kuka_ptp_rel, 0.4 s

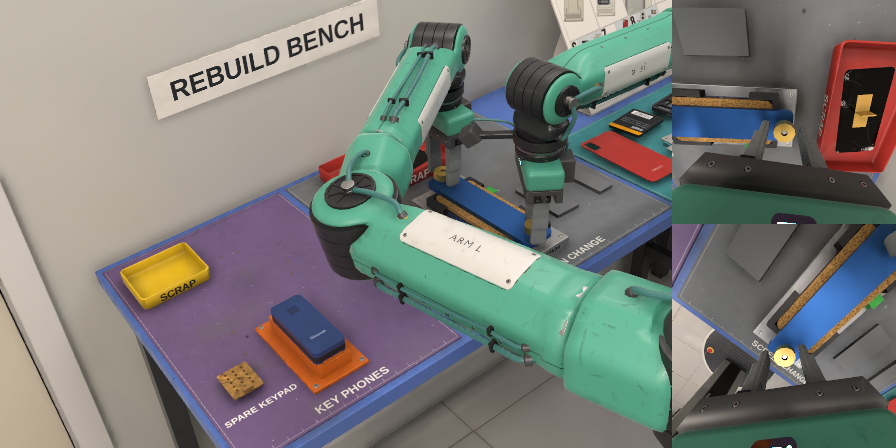R joints 91 18 -87 107 -89 92 37, 487 15 55, 0 0 -100, 79 -61 0, 42. L joints 86 12 -79 71 83 -98 -40, 683 14 56, 0 -1 -100, 99 -13 0, 42. Torso joints 485. Base. Camera -119 690 719, 70 -41 -58, -56 -82 -11

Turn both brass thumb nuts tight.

R: PTP_REL {A1 -0.04, A2 0.23, A3 0.73, A4 0.45, A5 -0.15, A6 0.42, A7 -47.90}
L: PTP_REL {A1 0.38, A2 -0.14, A3 0.05, A4 -0.34, A5 0.58, A6 -0.49, A7 47.44}
SET_torso({t1 -4.1})
